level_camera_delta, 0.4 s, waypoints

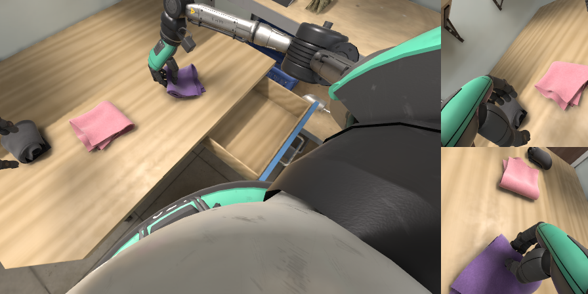R -146 454 433, 15 99 6, -91 16 -37, 5, tips 18 40 123, 24 60 126, 5 60 125, -13 55 122, -27 56 109. L -421 340 136, -5 99 14, 35 15 -93, 62, tips 15 -9 125, 21 -86 126, 4 -86 126, -13 -86 122, -28 -88 109. Base. Head -30 62. Camera 1294, 5 92 39, 100 -5 0

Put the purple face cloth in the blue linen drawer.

R515473504497502507495t501527487i496481492m500491496r500499500l500500500 L500500500501500500499t500499500i500500500m500500500r500500500l500500500 B500500500 E501499
